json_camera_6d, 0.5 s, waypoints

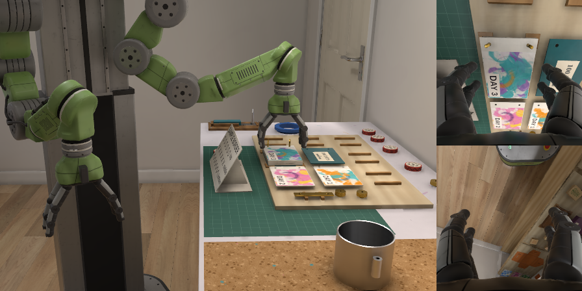R -287 158 1004, 0 95 31, 88 -14 45, 126, tips 18 -74 147, 18 74 147, -18 74 147, -18 -74 147. L 193 -10 1420, 0 95 31, 100 -1 3, 107, tips 18 62 147, 18 -61 147, -18 -61 147, -18 62 147. Base. Camera 490, 0 -95 -31
{"right": {"position": [-0.287, 0.158, 1.004], "rotation": [-0.471, -0.273, 0.839, 0.882, -0.144, 0.448], "gripper": 0.126, "thumb": [0.018, -0.074, 0.147], "index": [0.018, 0.074, 0.147], "middle": [-0.018, 0.074, 0.147], "ring": [-0.018, -0.074, 0.147]}, "left": {"position": [0.193, -0.010, 1.420], "rotation": [-0.029, -0.308, 0.951, 1.000, -0.010, 0.028], "gripper": 0.107, "thumb": [0.018, 0.062, 0.147], "index": [0.018, -0.061, 0.147], "middle": [-0.018, -0.061, 0.147], "ring": [-0.018, 0.062, 0.147]}, "base": [0.000, 0.000, 0.000]}

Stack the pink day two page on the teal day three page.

{"right": {"position": [-0.286, 0.158, 1.004], "rotation": [-0.471, -0.272, 0.839, 0.882, -0.144, 0.448], "gripper": 0.126, "thumb": [0.018, -0.074, 0.147], "index": [0.018, 0.074, 0.147], "middle": [-0.018, 0.074, 0.147], "ring": [-0.018, -0.074, 0.147]}, "left": {"position": [0.218, 0.004, 1.334], "rotation": [-0.029, -0.309, 0.951, 1.000, -0.007, 0.028], "gripper": 0.107, "thumb": [0.018, 0.061, 0.147], "index": [0.018, -0.062, 0.147], "middle": [-0.018, -0.062, 0.147], "ring": [-0.018, 0.062, 0.147]}, "base": [0.000, 0.000, 0.000]}
